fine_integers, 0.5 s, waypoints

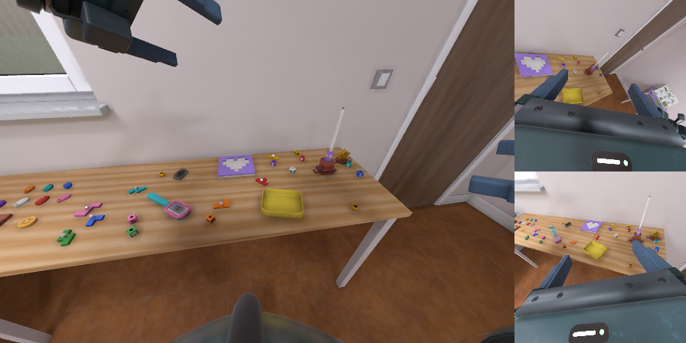R 287 -334 368, 82 45 -36, 52 -85 12, 110. L 437 84 503, 67 -66 -35, -51 -74 43, 110. Base. Head -3 37. Camera 116 -4 498, 80 -4 -60, -5 -100 0
28735,-33359,36814,-23043,-7524,-16395,11000,43742,8367,50288,21146,-3182,12047,11000,0,0,0,-468,6458

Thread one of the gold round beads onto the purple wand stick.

28737,-33359,36814,-23039,-7526,-16395,11000,43742,8361,50287,21148,-3184,12047,11000,2982,-6386,-59,-468,6458
